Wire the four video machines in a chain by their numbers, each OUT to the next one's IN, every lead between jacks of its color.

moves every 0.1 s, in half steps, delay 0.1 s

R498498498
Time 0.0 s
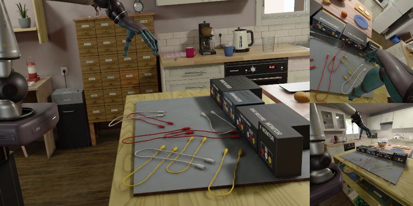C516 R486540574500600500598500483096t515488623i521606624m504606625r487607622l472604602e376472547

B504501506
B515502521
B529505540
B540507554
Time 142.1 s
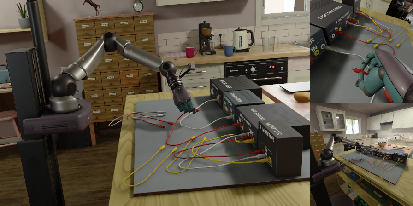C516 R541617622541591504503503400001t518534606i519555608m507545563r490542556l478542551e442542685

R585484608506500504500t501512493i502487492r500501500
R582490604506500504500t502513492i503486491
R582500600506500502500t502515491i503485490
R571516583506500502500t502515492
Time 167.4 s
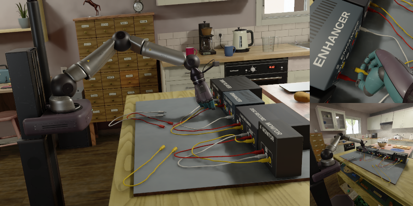C516 R563622641536585539502541409000t518535606i519555607m507545563r490543556l478542551e459539665

hold
hold
Rt501506497
hold
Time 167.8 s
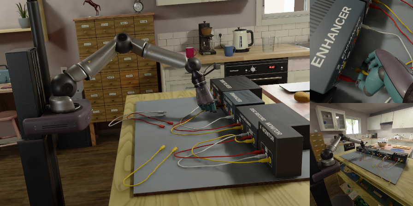C516 R564624642536585539502541409001t518535606i519556608m507545563r490543556l478542551e460540665

hold
hold
hold
R498496496
R500496494
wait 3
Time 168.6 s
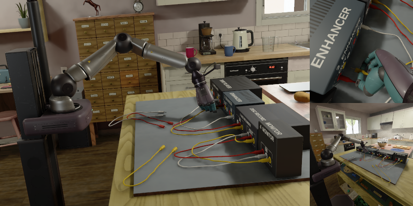C516 R564624641536585539502541409001t518535606i519556608m507545563r490543556l478542551e460540665

R502500498500498500500
R508498497500498502500
R512498497
R514498497500498502500
R512498499500498502500
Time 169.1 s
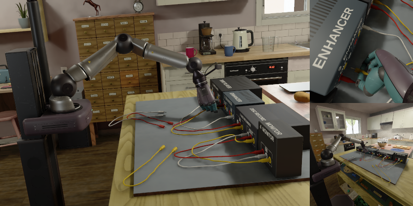C516 R565624641535585539502541409001t518535606i519556608m507545563r490543556l478542551e461541664

R512498499
R512498499
R514498497
R514498499
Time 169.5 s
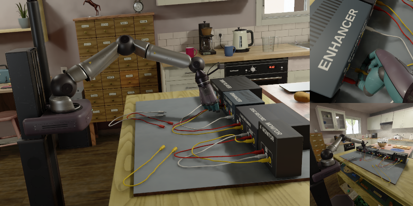C516 R568624641534585539503541409001t518535606i519556608m507545563r490543556l478542551e463543663

R512498499
hold
R504498500
Rt502507497i502492496
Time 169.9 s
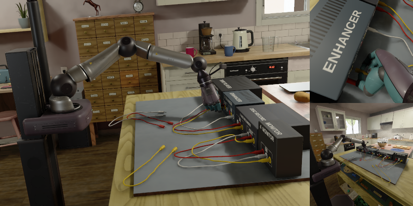C516 R569624641534586539503541409001t517535606i519556608m507545563r490543556l478542551e464544662

Rt502509496i502491494
Rt502510495i502490493
Rt502512494i502488492
R502496498t503518489i504483488
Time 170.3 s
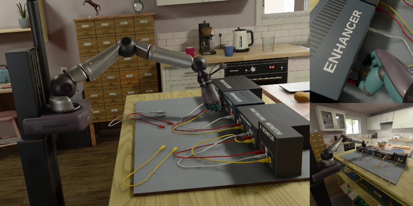C516 R570624642534585539503541409000t517535606i519555607m507545563r490543556l478542551e464545662

R506496500t503520488i504482487
R510494499t504521488i505480486
R512496501
R514496499
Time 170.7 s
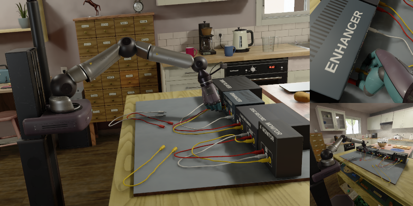C516 R571624642534586539503541409000t517536606i519556608m507545563r490543556l478542551e465545661

R518496499
R520494500
R516492503
R510492503
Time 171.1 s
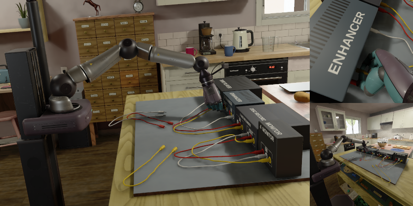C516 R572624642534586539502541409000t516536606i519556608m507545563r490543556l478542551e467547660

R508494503
R504496502
R500498498
R496498496
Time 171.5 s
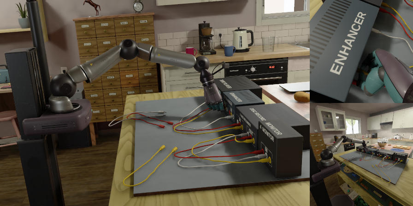C516 R572624642534586539502541409000t516536606i519556608m507545563r490543556l478542551e466547660

hold
hold
hold
Rt503516491i504484489
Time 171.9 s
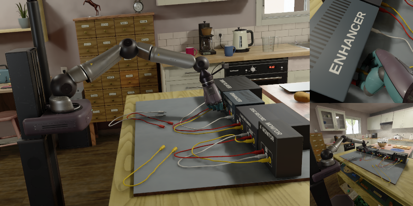C516 R572624642534586539503541409000t517535606i519556608m507545563r490543556l478542551e466546660

Rt501506498i501494497
Rt500499500i500501500
R498498498t500497501i500503500
Rt500495501i499505500
hold
Rt500497499
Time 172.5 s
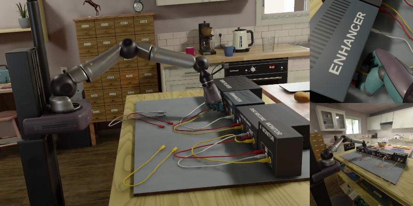C516 R572624642534585539503541409007t517530607i518560608m507545563r490543556l478542551e466546660

Rt501501499i500502500m500499505r500498504l501498502
R496496498m500499506l500499503
R492488499m500500506r500498507l501498506
R484478499t500498500i500504499m499500506l500499504
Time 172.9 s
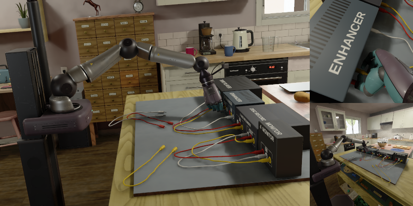C516 R572623642534585539503541409007t518531606i518562608m507544568r490541560l478540554e466546661

R466466497m499500505r500500504
R443462494498504500500m500499504r500500502l500500502
R419468488494514498500m500500502r500500502e440452551
R399480486488528499500r500500502
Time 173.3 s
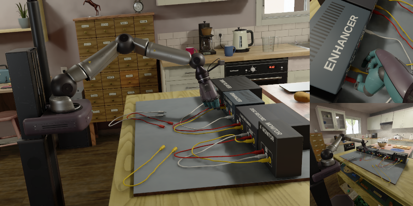C516 R564618641535586538501540408011t518529606i518566607m506543574r490540564l478540558e459538664

R390492483482538499500l500500501
R390498481480544500500
R396502478478546500500l501500501
R400504476478546502500
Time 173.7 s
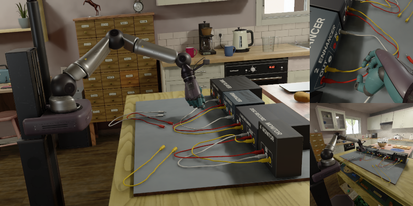C516 R547617637543588520480530407011t518529606i518566607m506544574r490541566l478539559e447536677

R402506476478546504500
R402504478478546506500
R402506478479546508500
R402506478481546508500
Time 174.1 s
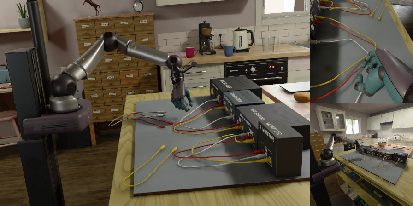C516 R531618632543590497456519412011t518529606i518566607m506544574r490541566l479540559e439540687

R402506478481546510500
R404506478481546510500
R412504481483542511500
R424504484487534509500
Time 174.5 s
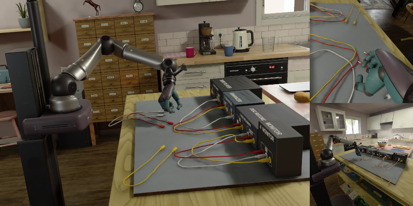C516 R515620628535591477434507425011t518529606i518566607m506544574r490541566l479540559e434545692

R443504486491526507500
R457502489492518507500
R475500492496512504500
R488500495
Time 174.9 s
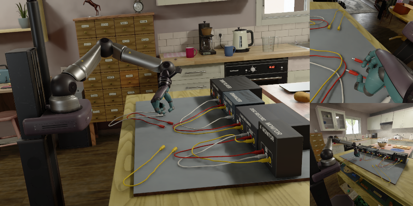C516 R506620626528590468425501434011t518529606i518566607m506544574r490541566l479540559e433547694

hold
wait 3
R502508494
R505518490
R511536483
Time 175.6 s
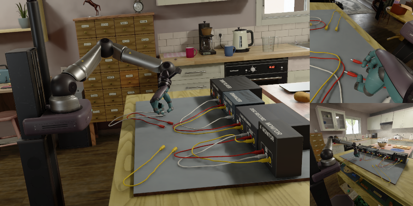C516 R506621625528591468424500435011t518529606i518566607m506544574r490541566l479540559e434548693

R514548479t500505500i500496500
R514552479e532540495
R513548481500500500500i500496500
R507534487i501495500
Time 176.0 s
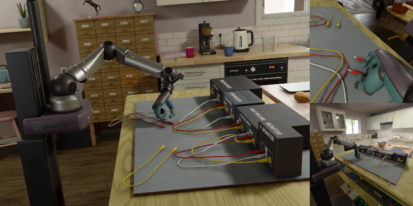C516 R509629622528591468424500435005t518533606i518563607m506544574r490541566l479540559e439554693

R503522492
Rt500501500i501495500
Rt500502500i500495500
Rt499501500i499500500
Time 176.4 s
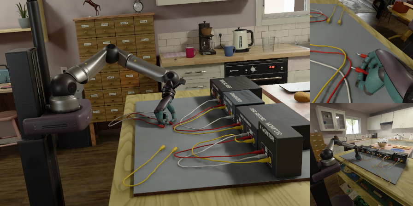C516 R510632621528591468424500435002t518534606i519558608m506544574r490541566l479540559e440556693

Rt500503498i500496498m500500499r500500499l500500499
Rt501509494i502491494m500500497r500500497l500500497
Rt502513493i503486492
Rm500500497r500500497
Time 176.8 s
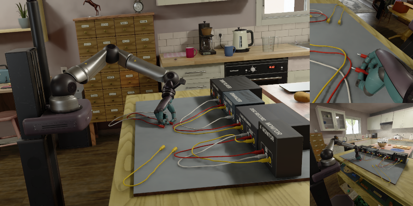C516 R510632621528591468424500435000t518536605i519557606m506544572r490541564l479540557e440556693

Rt501513494i502487493m500500497r500500497l501500498
R498496500m500500497l501501498
R498488498i502487493m500500497r500500497l500501498
R500470500m500500497l500500498
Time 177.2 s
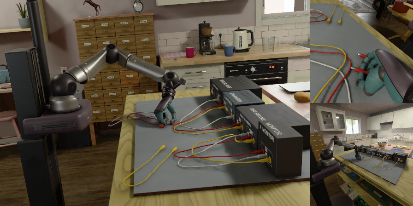C516 R510632621528591468424500435000t517536605i521557607m506544568r490540561l479540555e440555693

R502448502500498500500t502510495i500490495m500500497r500501497l500500498
R517436515504490498500t501505497i499494497m500500497l500501498
R537432531508480493500t502505497m500500497r500501498l500501498
R558446548511470491500m500501498r499501498
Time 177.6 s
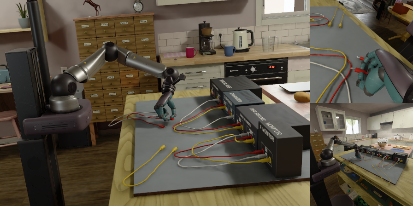C516 R511624623529591470426501433000t517535606i519556608m506544565r490541558l479541552e438550692

R573462560513462489500i501495497l500501499
R579476566517458489500
R582484570519456488500
R584486570519456488500r500501499
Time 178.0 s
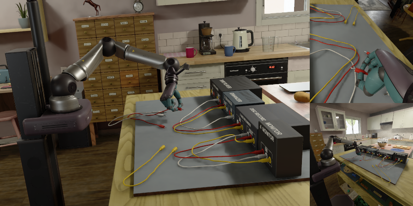C516 R524618634539591484442511419001t518535606i519556607m506545563r490542556l478542551e437544690

R584488570519456490500
R584488570519456492500
R584488570520454494500
R584486570522454494500t501508496i502493496
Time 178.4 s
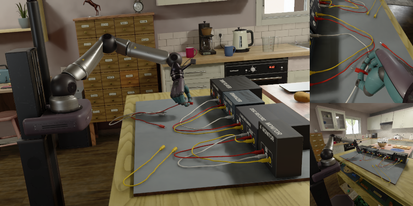C516 R538616647544590505465523409001t518535605i519556607m506545563r490543556l478542551e440540686

R584486570522454496500t501509496i502492496
R582492568522456496500t501511495i502490495
R583504564520458498500t501512494i501489493
R572522552518466499500t502513493i501487492
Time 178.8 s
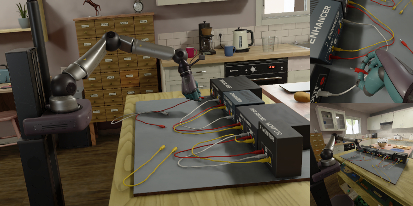C516 R552615660541587527489534407000t518535606i521556608m506545563r490543556l478542551e447539679

R557540536512476499500t503514492i500487491
R538548519t503516491i500486491
R521544508504494500500i502486492
R510528501t502511495i502490495m500500499
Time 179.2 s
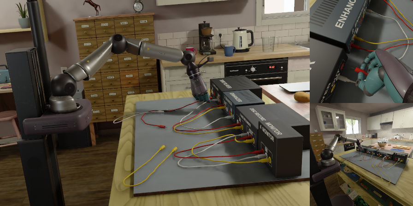C516 R561621667537585538502540408000t518536606i519556607m506545563r490543556l478542551e454544676

R502514498t501507497i501493497
hold
hold
hold
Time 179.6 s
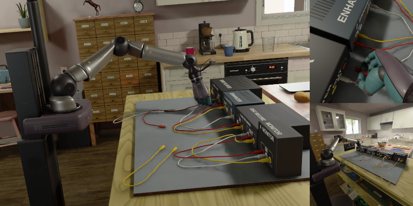C516 R562624668537585539502541409000t518535606i519556608m506545562r490543556l478542551e455545675

R504498498500498504500
R508496499499494508500
R512496499499494510500
R512496499499494510500
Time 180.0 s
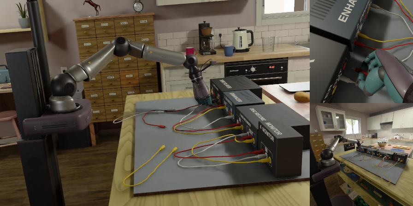C516 R563624668534586539503540409000t518535606i519556608m506545562r490543556l478542551e457546674

R512496497
R512498499500496504500
R512498497
R512498499
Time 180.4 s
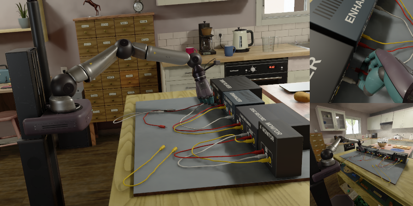C516 R565624668529587539503540408000t518535606i519556608m506545562r490543556l478542551e460549671

R514498499
R512498499
R508498499
hold
